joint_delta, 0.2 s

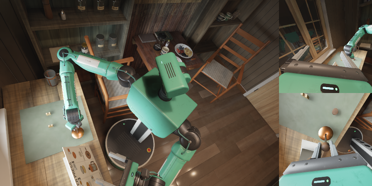R joints 72 67 -96 127 69 -76 -40, 425 -307 192, 2 0 -100, -98 -22 -2, 28. L joints 42 14 -10 134 -111 77 -22, 490 47 615, 40 -91 -7, -85 -34 -40, 110. Torso joints 754. Base. Camera 565 76 1311, -52 -22 -83, -67 70 24

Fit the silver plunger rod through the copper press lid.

R475501525502492493737492 B500500500
